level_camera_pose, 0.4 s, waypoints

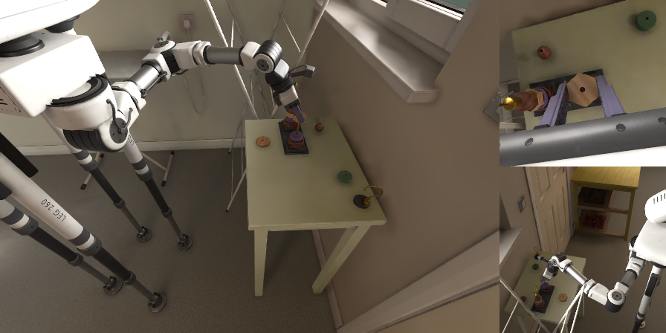R 162 435 650, 52 85 2, 4 0 -100, 39. Base. Camera 580, -1 73 69, 100 2 0
R540609412552585502504500400039 B500500500

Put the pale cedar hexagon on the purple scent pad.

R540611412552585502505500400035
